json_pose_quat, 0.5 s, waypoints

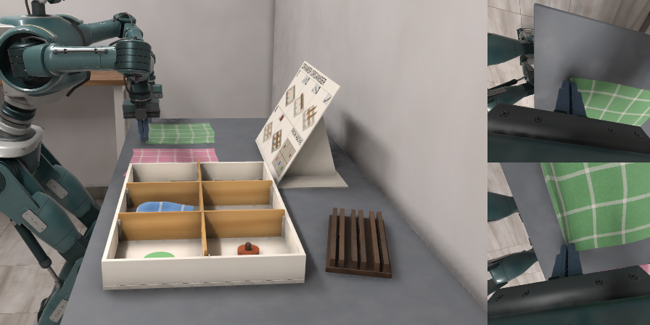R 328 -30 821, 4 15 -99, 100 0 4, 2. L 324 190 824, 3 -13 -99, 100 -1 3, 2. Base. Camera 479 -1769 1321, 9 94 -32, 100 -9 2
{"right": {"position": [0.328, -0.030, 0.821], "rotation": [0.038, -0.705, -0.705, -0.065], "gripper": 0.002}, "left": {"position": [0.324, 0.190, 0.824], "rotation": [0.056, 0.708, 0.703, -0.034], "gripper": 0.002}, "base": [0.000, 0.000, 0.000]}

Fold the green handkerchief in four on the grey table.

{"right": {"position": [0.325, -0.030, 0.821], "rotation": [0.039, -0.705, -0.705, -0.064], "gripper": 0.000}, "left": {"position": [0.321, 0.189, 0.824], "rotation": [0.055, 0.708, 0.703, -0.035], "gripper": 0.000}}
